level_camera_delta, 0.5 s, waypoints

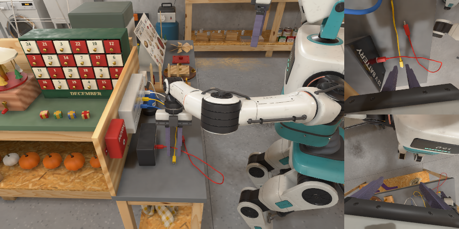R 333 328 903, 0 100 0, -40 0 -92, 128. L -8 651 587, -2 94 -34, 100 0 -5, 28. Base. Camera 696, -1 62 78, 100 2 0

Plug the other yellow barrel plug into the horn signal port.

R500500500 L500524500500500500500 B500500500
